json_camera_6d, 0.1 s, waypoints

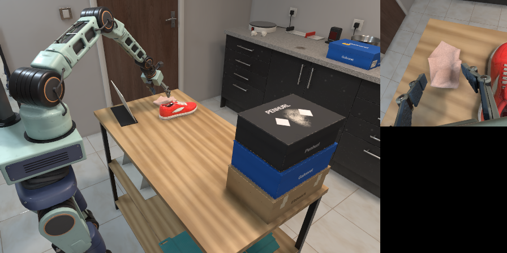R -168 -192 1573, 20 45 87, 92 22 -32, 84. Base. Camera 762, 2 -84 -53
{"arm": {"position": [-0.168, -0.192, 1.573], "rotation": [0.332, -0.869, 0.368, 0.922, 0.217, -0.319], "gripper": 0.084}, "base": [0.000, 0.000, 0.000]}

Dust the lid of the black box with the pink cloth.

{"arm": {"position": [-0.163, -0.167, 1.606], "rotation": [0.332, -0.879, 0.343, 0.920, 0.223, -0.321], "gripper": 0.084}, "base": [0.001, 0.000, 0.000]}
